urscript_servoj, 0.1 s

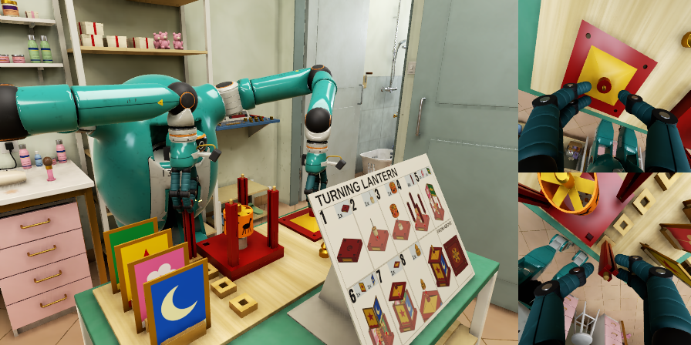R joints 95 55 -68 123 96 -91 134, 358 -99 167, 0 0 -100, 70 -71 1, 29, tips 0 -24 145, 12 22 147, -12 22 146. L joints 98 80 -95 116 -85 70 -14, 414 281 92, 0 0 -100, 37 -93 0, 38, tips 0 28 145, 12 -27 147, -12 -27 146. Torso joints 470. Base. Camera 1000 -416 459, -74 61 -30, 64 77 -1
servoj([1.6662, 0.9668, -1.1952, 2.1532, 1.6840, -1.5850, 2.3450]) # right
rq_move(196) # right
set_thumb([0.000, -0.024, 0.145]) # right
set_index([0.012, 0.022, 0.147]) # right
set_middle([-0.012, 0.022, 0.146]) # right
servoj([1.7090, 1.4011, -1.6616, 2.0326, -1.4873, 1.2164, -0.2360]) # left
rq_move(178) # left
set_thumb([0.000, 0.028, 0.145]) # left
set_index([0.012, -0.027, 0.147]) # left
set_middle([-0.012, -0.027, 0.146]) # left
set_torso([0.470])
set_base([0.000, 0.000, 0.0000])

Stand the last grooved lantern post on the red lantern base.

servoj([1.6511, 0.9628, -1.2048, 2.1565, 1.6624, -1.5753, 2.3471]) # right
rq_move(229) # right
set_thumb([0.000, -0.016, 0.145]) # right
set_index([0.012, 0.015, 0.147]) # right
set_middle([-0.012, 0.015, 0.146]) # right
rq_move(179) # left
set_thumb([0.000, 0.028, 0.146]) # left
